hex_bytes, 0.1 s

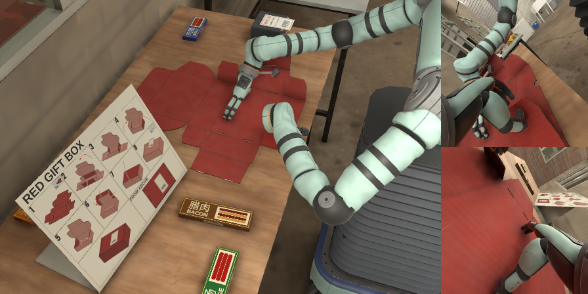R 55 1036 1182, -19 98 8, -46 -2 -89, 81, tips 13 -32 88, 18 110 89, 3 111 91. L 176 994 1052, 0 98 22, -13 22 -97, 15, tips 15 -20 91, 14 -58 91, 5 -37 63. Base. Camera 1033, 0 72 70, 100 0 0

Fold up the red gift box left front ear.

8008008008008008000008008008007EC7F78058027F480D80B7F58627A17FD7FFCE5800800800800800800800800800800800800
